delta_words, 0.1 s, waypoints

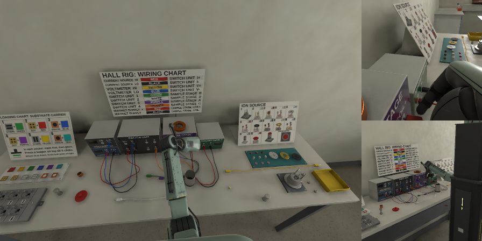R 63 715 589, -1 82 58, 100 0 1, 8, tips 18 37 148, 21 76 150, 9 53 79, -13 51 72. Base. Head 86 42. Camera 840, 0 67 74, 100 0 0

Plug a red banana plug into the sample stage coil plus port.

R away 1 tipnear 1 open 1t501500500i500500500m499500508r500498507 B500500500 E497501
